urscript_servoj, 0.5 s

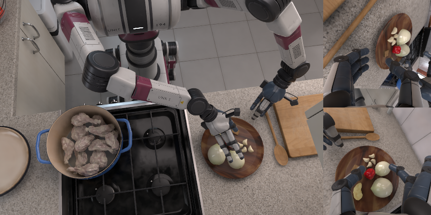R joints 109 -14 64 71 -107 -25 113, 586 305 114, 44 64 -63, 89 -24 39, 56, tips 0 -38 145, 23 103 129, 0 36 147, -23 98 133. L joints 141 17 -40 109 74 -57 35, 493 425 70, 43 -44 -79, 56 -56 61, 39, tips 0 30 145, 23 -27 147, 0 -27 147, -23 -27 147. Torso joints 221. Camera 792 0 1100, -34 5 -94, 14 99 0
servoj([1.9026, -0.2502, 1.1199, 1.2317, -1.8659, -0.4381, 1.9730]) # right
rq_move(142) # right
set_thumb([0.000, -0.038, 0.145]) # right
set_index([0.023, 0.103, 0.129]) # right
set_middle([0.000, 0.036, 0.147]) # right
set_ring([-0.023, 0.098, 0.133]) # right
servoj([2.4558, 0.2972, -0.6896, 1.9009, 1.2957, -0.9894, 0.6152]) # left
rq_move(176) # left
set_thumb([0.000, 0.030, 0.145]) # left
set_index([0.023, -0.027, 0.147]) # left
set_middle([0.000, -0.027, 0.147]) # left
set_ring([-0.023, -0.027, 0.147]) # left
set_torso([0.221])

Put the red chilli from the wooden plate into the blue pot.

servoj([1.7525, -0.2472, 1.1510, 1.1895, -2.0336, -0.4598, 1.9942]) # right
set_ring([-0.023, 0.102, 0.130]) # right
servoj([2.3743, 0.3083, -0.5950, 1.8739, 1.3767, -0.9246, 0.5823]) # left
rq_move(200) # left
set_thumb([0.000, 0.021, 0.144]) # left
set_index([0.023, -0.021, 0.146]) # left
set_middle([0.000, -0.021, 0.146]) # left
set_ring([-0.023, -0.021, 0.146]) # left
